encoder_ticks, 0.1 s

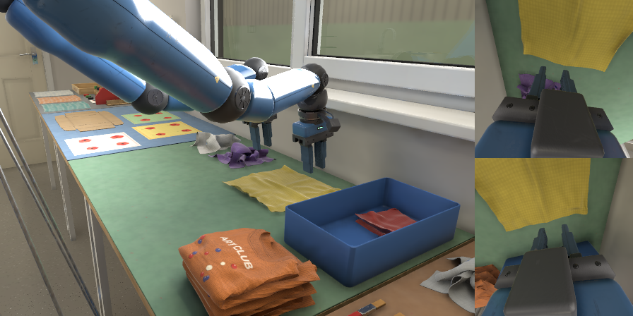R joints -19 52 45 -2 -89 -72, 704 -16 882, 13 0 -99, 99 0 13, 32. L joints 0 43 61 0 -96 -90, 703 212 883, 14 -1 -99, -99 0 -14, 32. Torso joints 638. Base. Camera 41 -688 1209, 51 80 -32, 84 -54 0
1837,2635,2558,2022,1035,1234,32,2045,2540,2741,2051,952,1029,32,638,0,0,2048

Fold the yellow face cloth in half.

1837,2671,2495,2035,1012,1228,32,2044,2561,2711,2049,913,1035,32,638,0,0,2048
